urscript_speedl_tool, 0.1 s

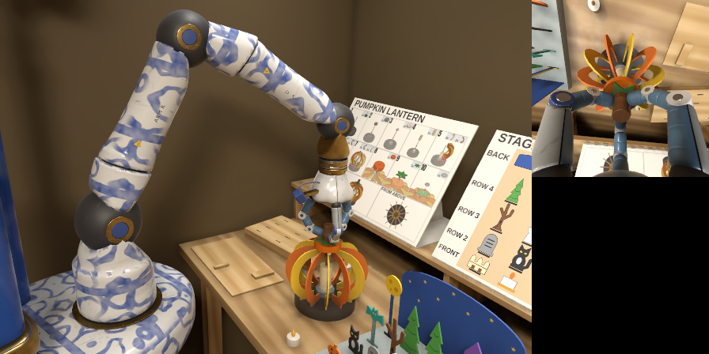R 137 448 905, 0 100 0, -15 0 99, 21, tips 0 -18 131, 17 9 132, -16 9 131. Base. Camera 616, 0 33 95, 100 -1 0

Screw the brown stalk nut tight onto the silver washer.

speedl(in_tool([0.000, 0.000, 0.000, 0.01, -0.01, 1.06]), a=5)
rq_move(244)
set_thumb([0.000, 0.000, 0.000])
set_index([0.000, 0.000, 0.000])
set_middle([0.000, 0.000, 0.000])
set_base([0.000, 0.000, 0.00])
